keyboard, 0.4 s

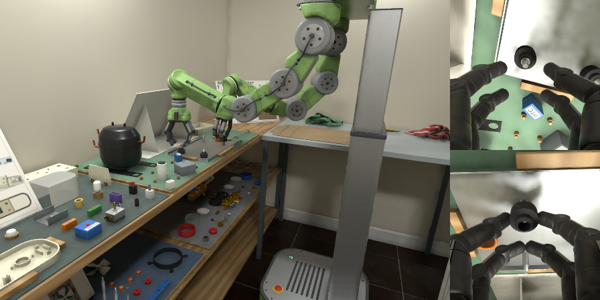R -13 370 1423, -20 98 7, -41 -2 -91, 26, tips 18 -21 146, 18 21 147, -18 7 143, -18 -7 143. L -183 355 1262, 0 100 0, 99 0 -17, 40, tips 18 28 147, 18 -28 147, -18 -28 147, -18 28 147. Base. Camera 1248, 1 29 96, 100 -2 0

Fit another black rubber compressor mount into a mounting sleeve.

R> d1 f1 s1 x15
